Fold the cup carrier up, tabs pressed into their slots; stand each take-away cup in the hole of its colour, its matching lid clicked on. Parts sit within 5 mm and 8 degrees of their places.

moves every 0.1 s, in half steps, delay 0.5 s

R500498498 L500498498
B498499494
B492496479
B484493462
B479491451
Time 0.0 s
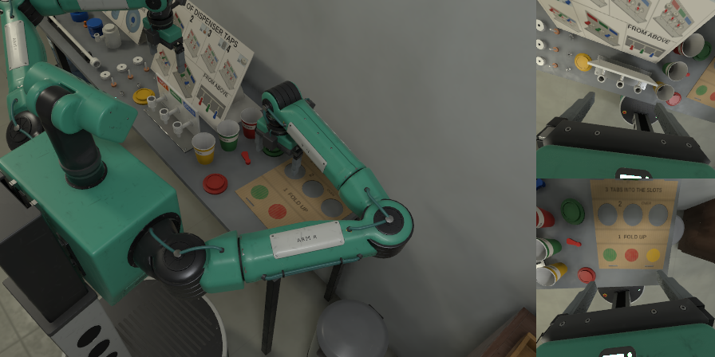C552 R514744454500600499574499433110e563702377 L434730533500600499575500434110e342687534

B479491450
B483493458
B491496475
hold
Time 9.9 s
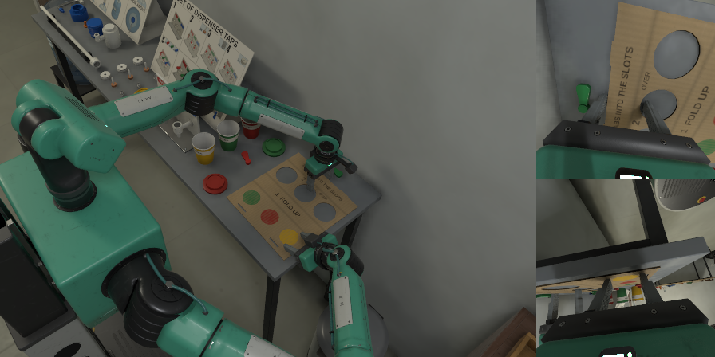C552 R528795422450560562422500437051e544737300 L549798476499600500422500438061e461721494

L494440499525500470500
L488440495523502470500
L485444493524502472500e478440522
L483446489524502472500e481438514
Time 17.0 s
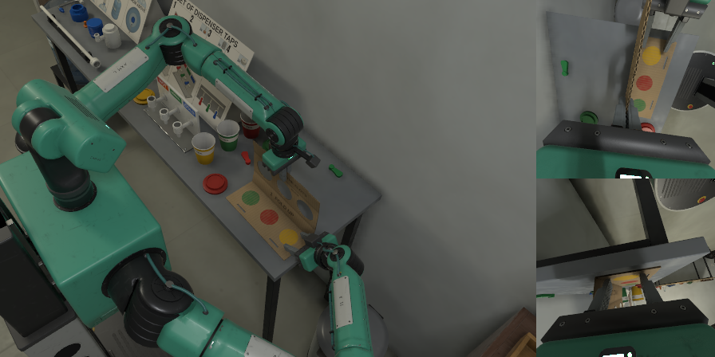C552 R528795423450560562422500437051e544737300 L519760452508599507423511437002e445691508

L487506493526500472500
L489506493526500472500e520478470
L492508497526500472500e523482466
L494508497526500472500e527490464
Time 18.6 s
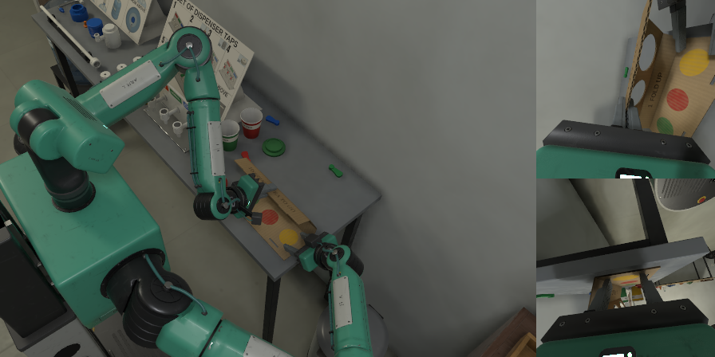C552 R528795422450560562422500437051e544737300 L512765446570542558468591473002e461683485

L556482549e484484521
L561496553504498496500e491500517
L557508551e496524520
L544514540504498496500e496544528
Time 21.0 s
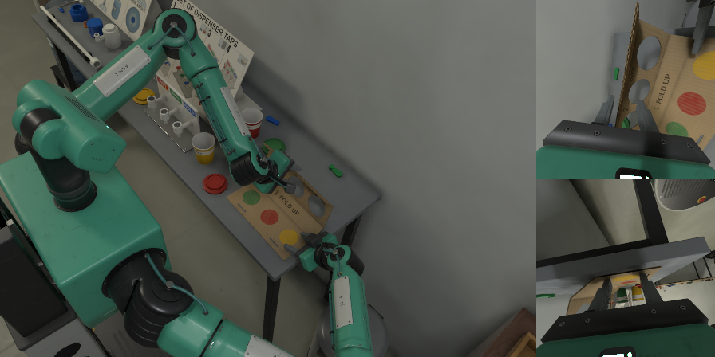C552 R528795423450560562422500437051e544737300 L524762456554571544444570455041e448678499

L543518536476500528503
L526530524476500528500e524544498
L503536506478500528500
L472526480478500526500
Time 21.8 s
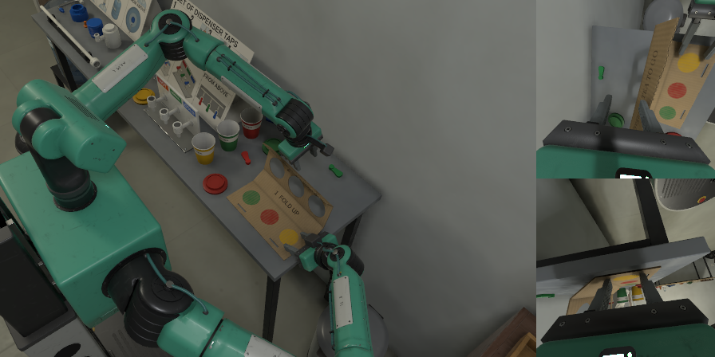C552 R528795423450560562422500437051e544737300 L534757463520597516425526439050e447685505

L444548457482500524500
L448558460480500524500
L453562464480500524500e510554501
L461568469480500524500e510560499
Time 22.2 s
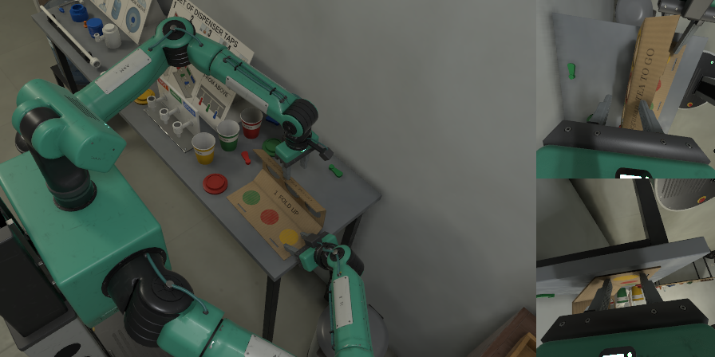C552 R528795423450560562422500437051e544737300 L525761456502600501422502437050e448690506

L468566477482500522484e510560497
L470546479487500515500
L474520482493500509500
L485504489
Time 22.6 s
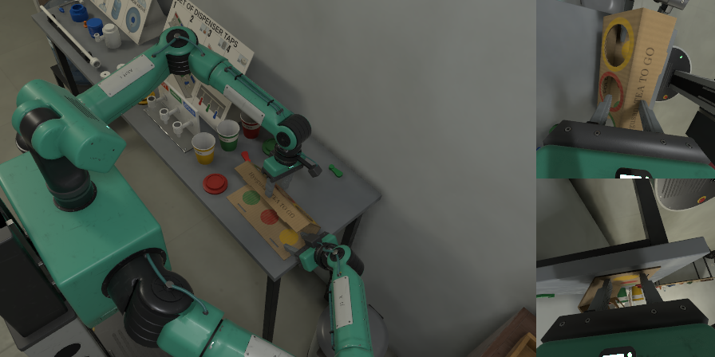C552 R528795423450560562422500437051e544737300 L513771446484598487424480439050e448700508

hold
L500500500500500500500
L500500500500500500476
hold
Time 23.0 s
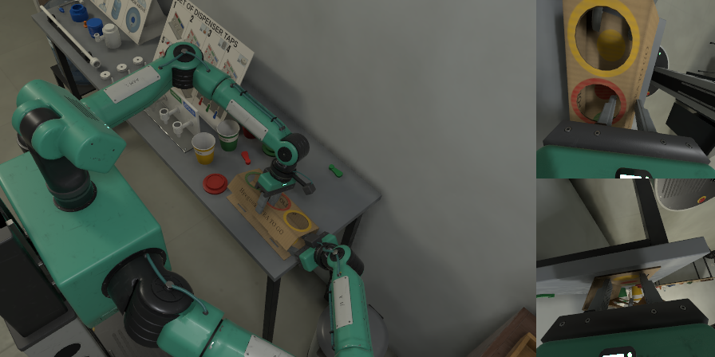C552 R528795423450560562422500437051e544737300 L505784440469592475429460442034e450711508

hold
hold
hold
L498502500505500494496
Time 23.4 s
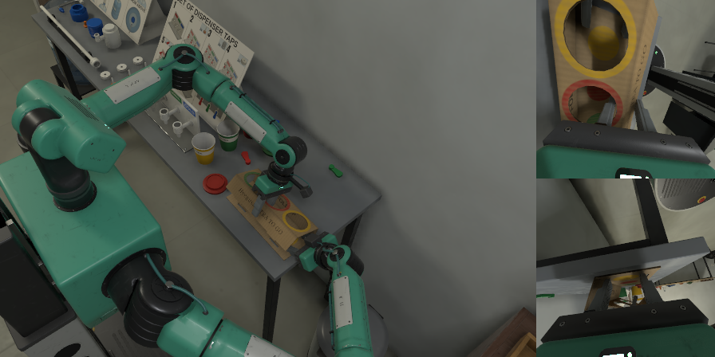C552 R528795423450560562422500437051e544737300 L503784439467591474429458443034e449712508

L498506500509500489500
L498508500515500483500
L498508500518500478500
L496510498520498476500
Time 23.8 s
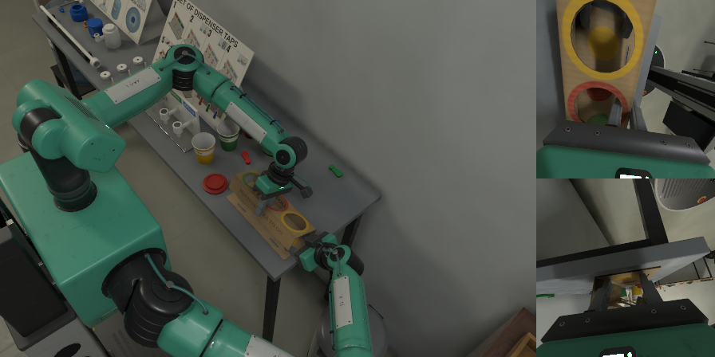C552 R528795423450560562422500437051e544737300 L503784438467590473429457443014e450712508

L496510498520498474500
L498508498520500476500e501464494
L498506500518500478500
L498504500515500483500
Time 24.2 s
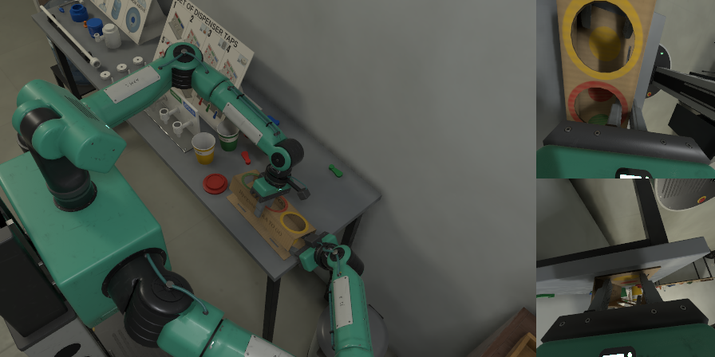C552 R528795423450560562422500437051e544737300 L503786438473594479427466441014e449711508

L498502498511500487500
L498500500
hold
L498498500502500498500
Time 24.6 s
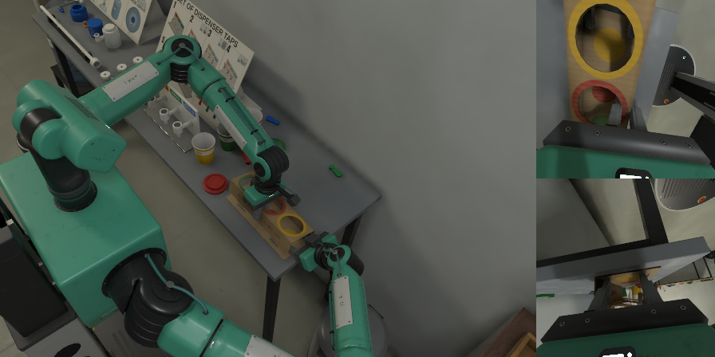C552 R528795423450560562422500437051e544738299 L502788438490599492423487438014e449704508

hold
hold
hold
L498504500
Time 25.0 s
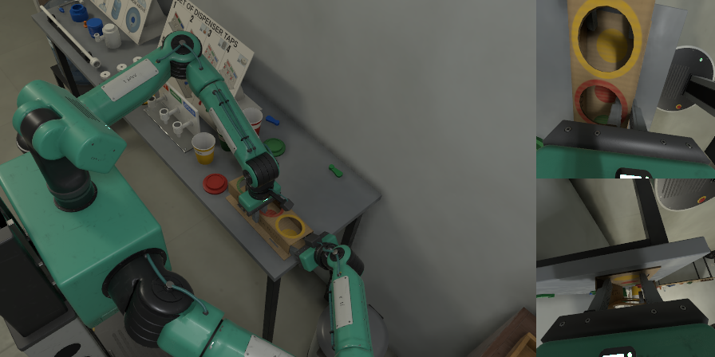C552 R528795423450560562422500437051e544738299 L502790438499600499422499437013e449701507

L498512500
L496514498
L498512500
L498510500
L500510502
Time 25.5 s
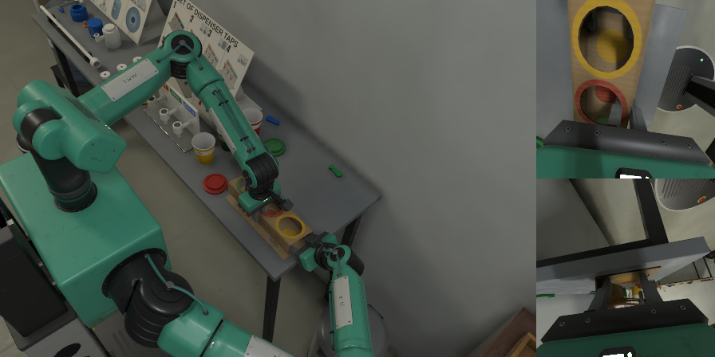C552 R528795423450560562422500437051e544738299 L502790438499600499422499437013e449701507

L500508502
L500504502
L502502504
L502502504
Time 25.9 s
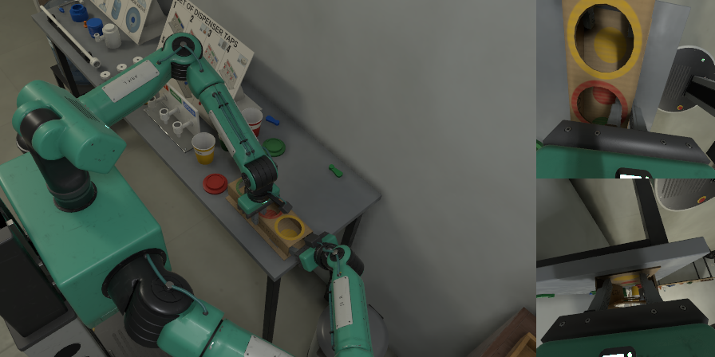C552 R528795423450560562422500437051e544738299 L502792437500600500422500437014e450703506

L502504504
L502506502
L500510502
L500512502
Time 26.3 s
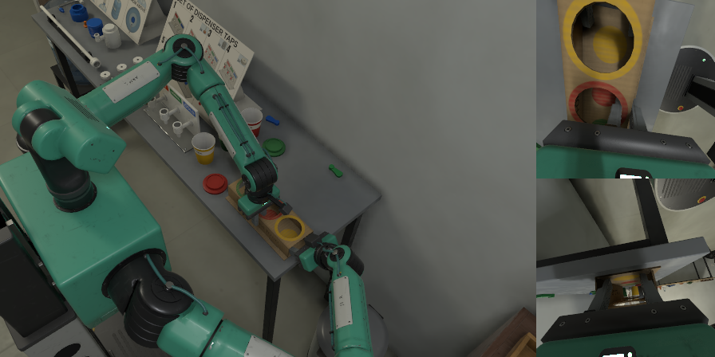C552 R528795423450560562422500437051e544738299 L502793437500600500422500437013e450703506

hold
hold
L500500502500500500500
hold
hold
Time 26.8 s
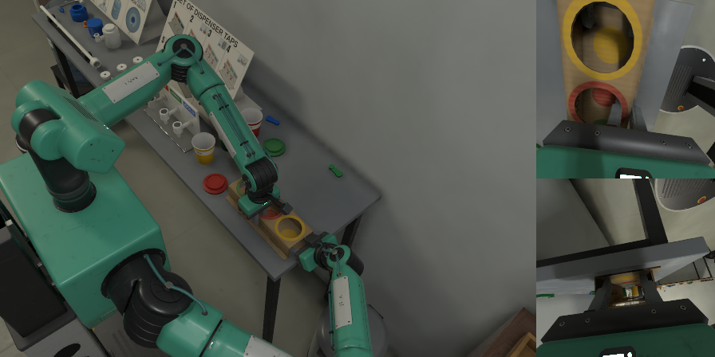C552 R528795422450560562422500437051e544738300 L502793437500600500422500437013e450704506

hold
L498500500
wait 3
R498504496 L498500500500500500519
R501488490 L498496500
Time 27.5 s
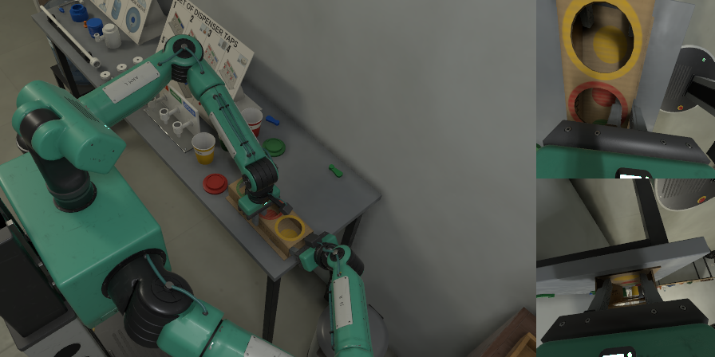C552 R528795423450560562422500437051e544738300 L502793437500600500422500437013e450704506

R516466475 L500482500
R531444459 L498460502
R530424457 L491436507502502498500
R523412462496500496500 L481424518502508498514
R516418452487500489500 L464442545500518500500e451466536
R509434441478500482500 L446468573500526502512e428476554
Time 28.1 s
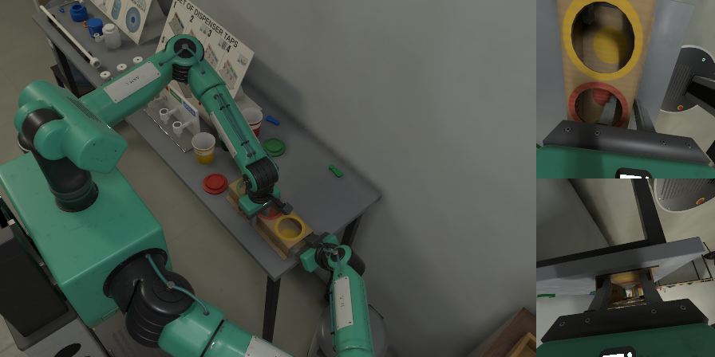C552 R530792420450561561422499437051e543736297 L502792438499600500422499437032e450703507

R508450433472500478500 L439482586500530500500e415488562
R510462429470500477500 L437486586500532500512
R510468427470500477500 L437486586500532502500
R510468427470500477500 L437484584500532502511
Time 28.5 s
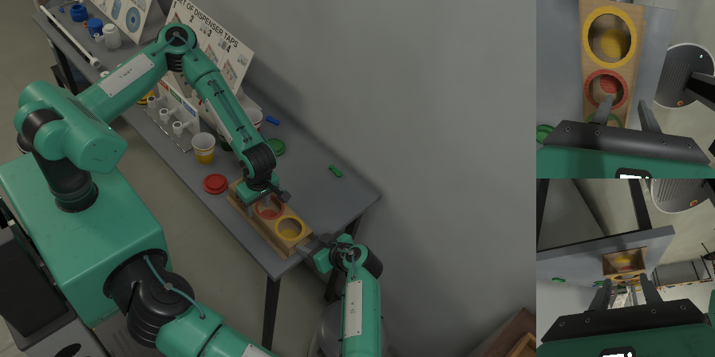C552 R535777412452564560422500438051e541729290 L500780440500600501419501441046e446697509

R510466427470500477500 L437484584500532500500e401498541
R510466427470500477500 L437486584502532500505e399498535
R510466427470500477500 L437490584502532500500e398504529
R512466427470500477500 L437494586500532502500e396510525
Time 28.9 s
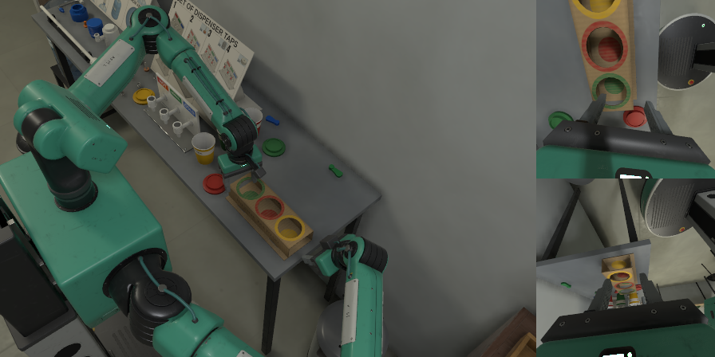C552 R538767397464581545422500438051e537721282 L487776459500600500408500461070e428693522

R510464429470500477500 L439496584500532502500e399514519
R510466431472500478500 L443498579500530500500e403516512
R507472443478500482500 L453498562502524500500
R505480459483500487500 L466498543502516502500
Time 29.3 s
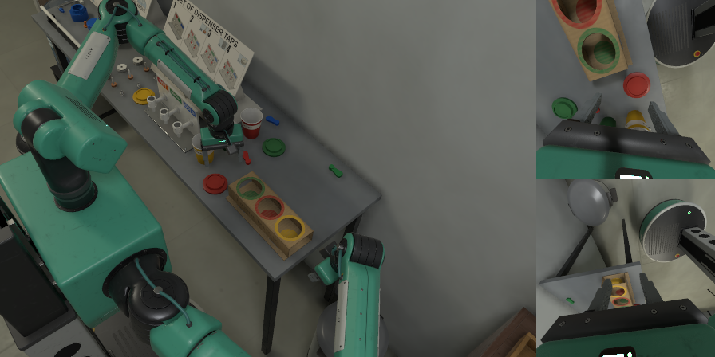C552 R540759380480594526421500438051e533716276 L474772477501600500401501484086e406693532

R502490480 L484500521502508502500
hold
L498500500500500500500
hold
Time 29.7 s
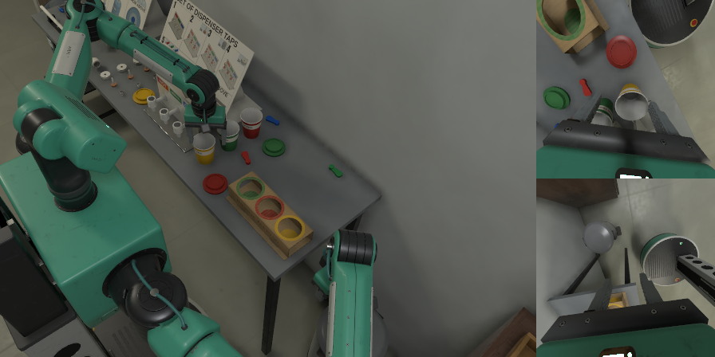C552 R543752365496600506421500439051e529714272 L462772495501600499400501507086e383696536

hold
hold
L500512498
L502528498500500500497
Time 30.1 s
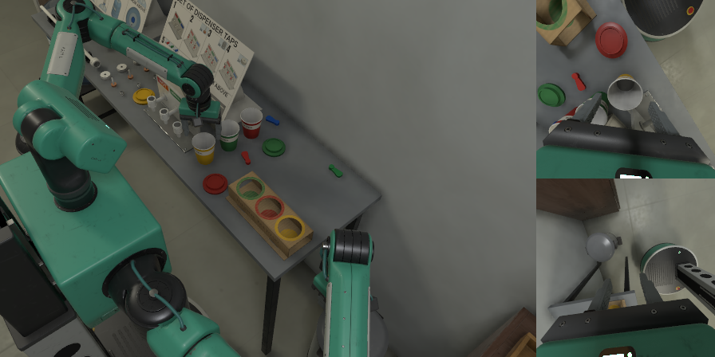C552 R544750362499600500421500439051e529714272 L459772499500600500401500513086e376697536

L502536498
L500534498500500498497
L498532498
L498526500500500500497
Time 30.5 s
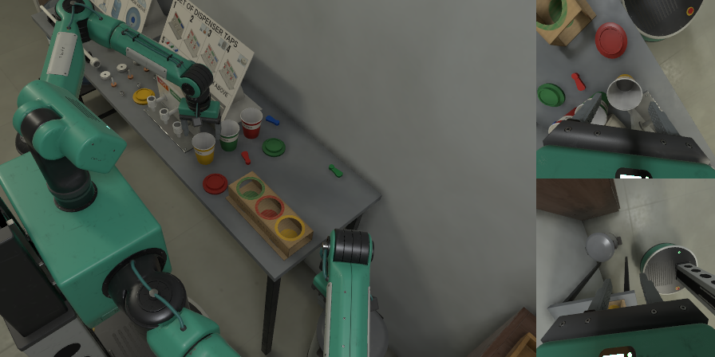C552 R543750362499600500421500439051e529714272 L459772499500600500401500513086e376697536

L498514500
hold
hold
L498498498500500500497
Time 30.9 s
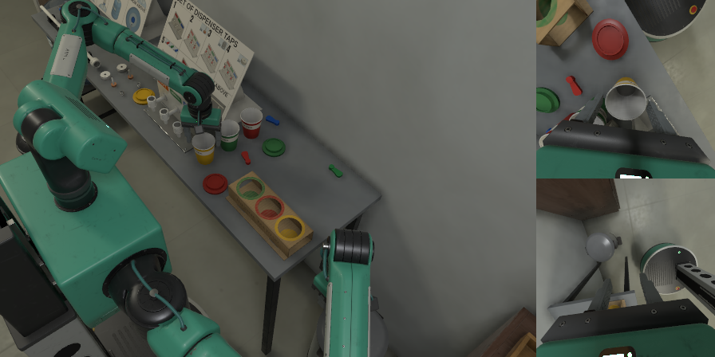C552 R544750362499600500421500439051e529714272 L459780499500600500401500513080e377701537

hold
L498500500500500500497
hold
L498498500500500500497
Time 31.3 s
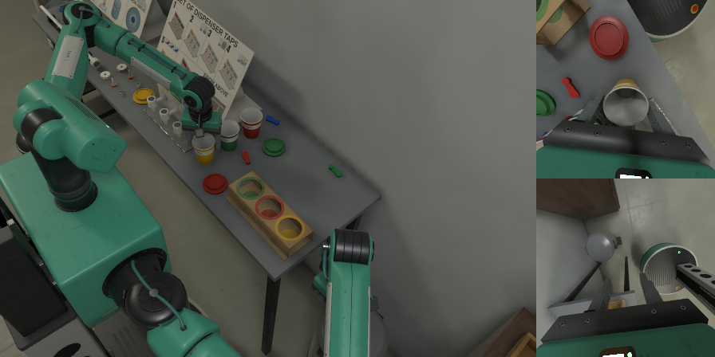C552 R543750362499600500421500439051e529714272 L459783499500600500401500513077e378702537

hold
L498498500500500498497
hold
hold
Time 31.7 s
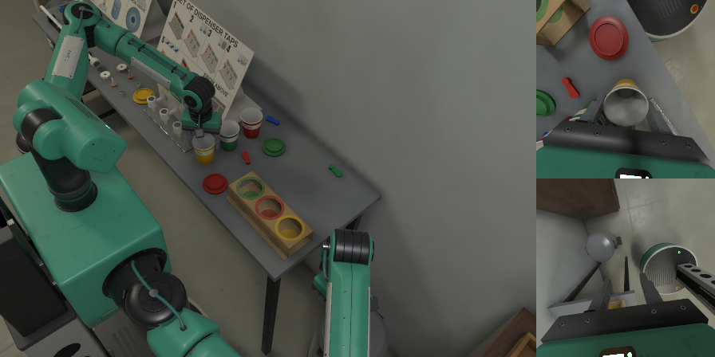C552 R543750362499600500421500439051e529714272 L459783499500600500401500513071e378702537

L498500498502500500497
hold
hold
hold
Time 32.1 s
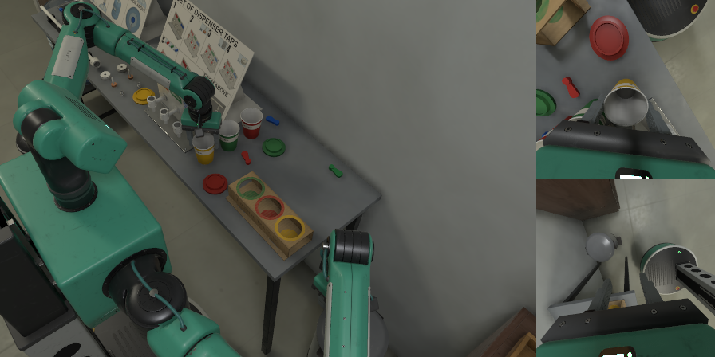C552 R543750362499600500421500439051e529714272 L459783499500600500401500513068e378702537

L498474498498500500497e498484498
L503448494e502472496
L524438472500498500500e530470495
L546442448500494500500e566468492
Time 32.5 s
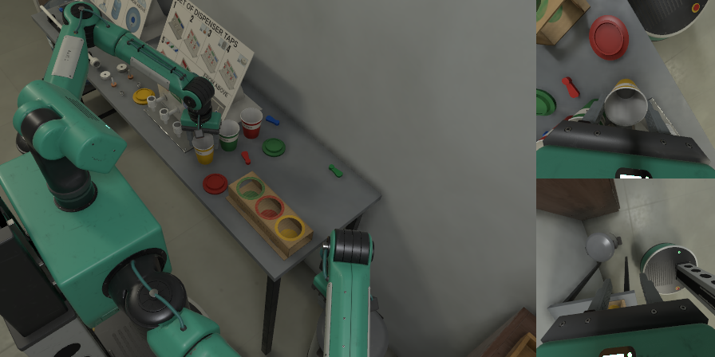C552 R543750362499600500421500439051e529714272 L459783499500600501401500512066e378702537

L560452433500492500500e589462486
L568462424500492500500
L569472420500492500500
L569480420500492500500
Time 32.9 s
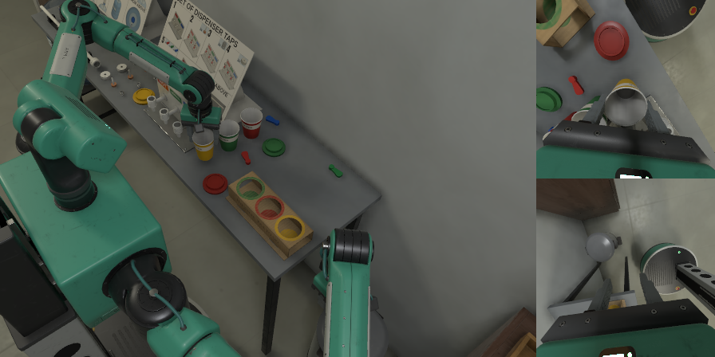C552 R543750362499600500421500439051e529714272 L460776498500600500401500512065e378699537

L569488420500492498500e603482463
L571494420500492498500
L571496420500492500500
L571498420498490500500e596498448
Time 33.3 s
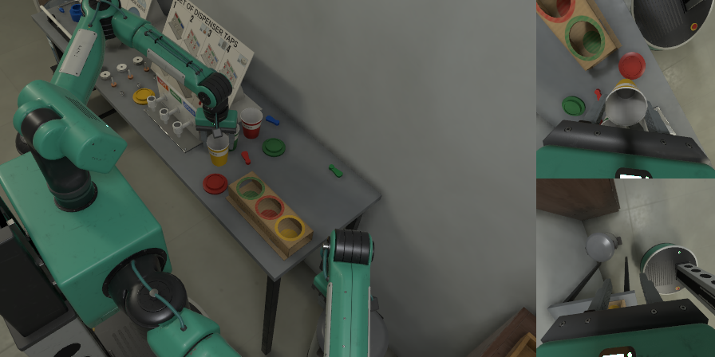C552 R544750362499600500421500439051e529714272 L474766483500600500400500507064e395692534

L571498420500490498500e591498442
L569498420500492498500e587502438
L567500420500492498500e583506435
L570500422500492498500e576504431
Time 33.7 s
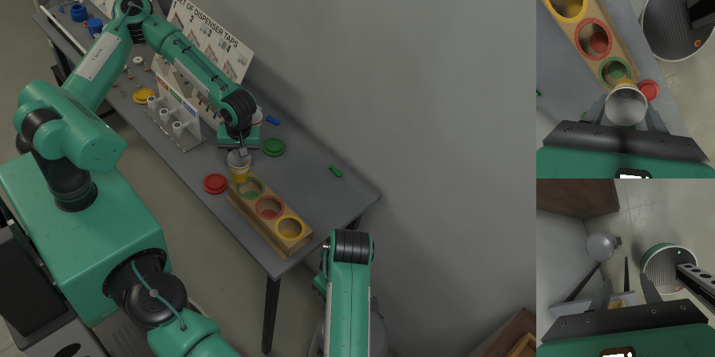C552 R543750362499600500421500439051e529714272 L490764465500600501400500500064e418688525

L570498424500492498500
L564500426500492498500
L547506444
L529510465498496498500
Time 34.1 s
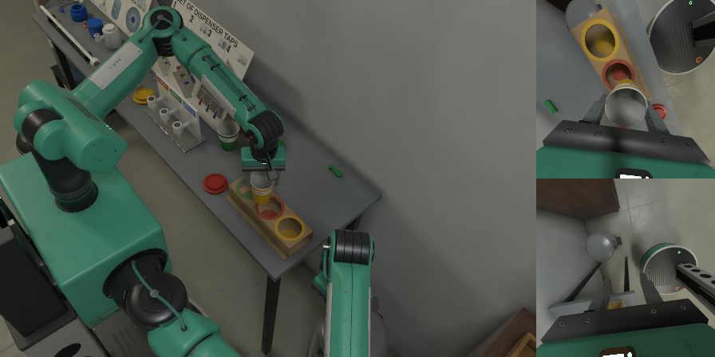C552 R544750361499600500421500439051e529714272 L506764447499600500400499494064e439688512

L513508485
hold
hold
hold
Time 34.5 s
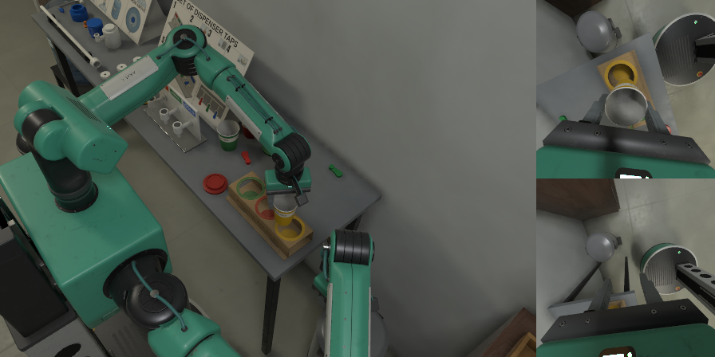C552 R544750361499600500421500439051e529714272 L521765430500600501401500488064e455689496

hold
hold
hold
L496496500
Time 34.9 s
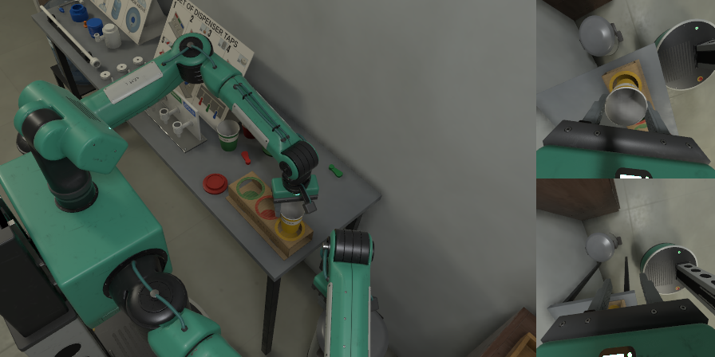C552 R543750362499600500421500439051e529714272 L524766427500600500401500486064e459692492

Le502496496
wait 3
L498516502
L500532502
L500544502
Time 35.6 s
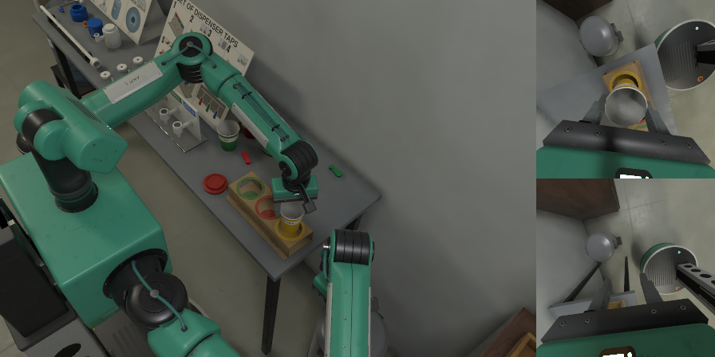C552 R544750362499600500421500439051e529714272 L524766427500600500401500486064e459691492

L500546502e510524495
L498544500
L498536500
L496528500
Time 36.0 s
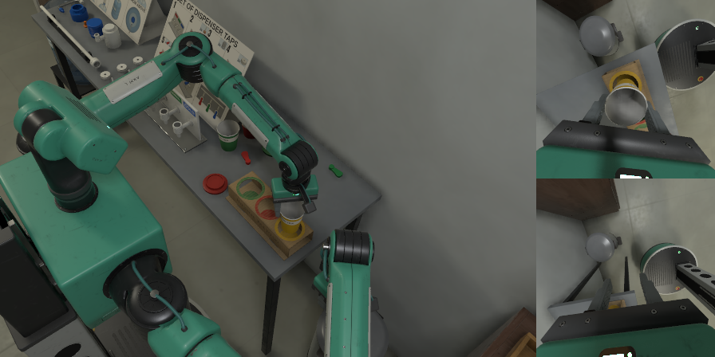C552 R543750361499600500421500439051e529714272 L524767427500600500401500486064e459692492

L496518502500500500518
L498508502
hold
hold
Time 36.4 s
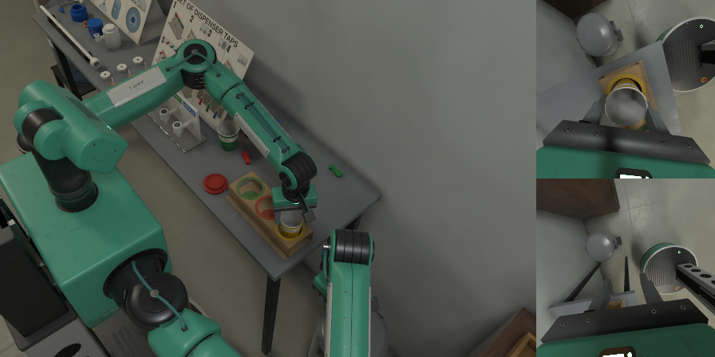C552 R544750362499600500421500439051e529714272 L524777428500600500401500486064e461697492

hold
hold
L496472500
L494448505500498500500
